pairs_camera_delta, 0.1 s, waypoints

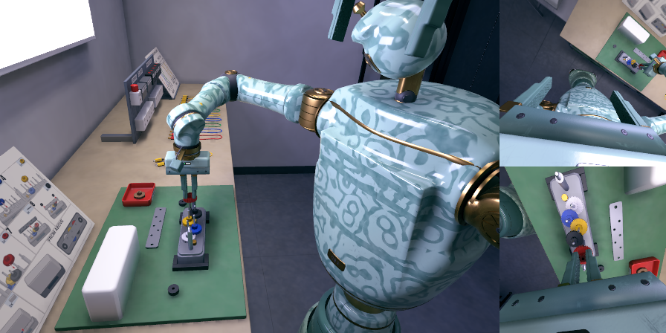R -166 74 864, -5 88 48, -99 1 -11, 13. L 140 -148 356, -19 89 41, -44 -45 78, 110. Base. Camera 631, 4 -88 -48

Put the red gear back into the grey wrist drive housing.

R: position x=+0 y=+2 z=+0 rotation rx=+0.4 ry=+0.0 rz=-0.1 grip=-5 | L: position x=+0 y=+0 z=+0 | base forward=+0 left=+0 turn_left=+0.0
